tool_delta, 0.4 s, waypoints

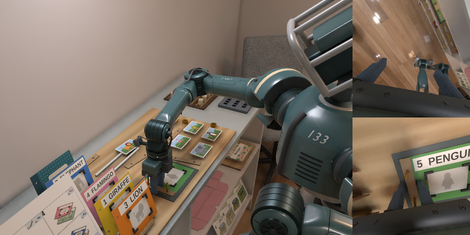R -40 798 958, 0 100 1, 46 0 89, 30. L 141 562 377, 0 100 0, -28 0 96, 110. Base. Camera 827, 1 49 87, 100 -2 0

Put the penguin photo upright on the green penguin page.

R500503459500500499539 L500500500
